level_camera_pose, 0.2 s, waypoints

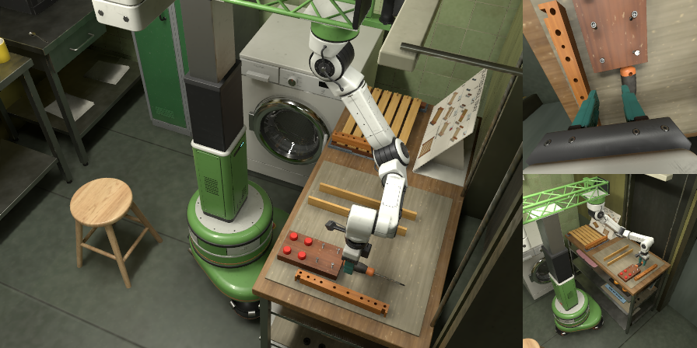R 269 1359 876, 0 100 1, 43 -1 90, 42. Base. Camera 2311, -1 73 68, 100 1 0
R567840469500600501543499590042 B500500500

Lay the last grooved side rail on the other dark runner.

R561843457500600500540500591042
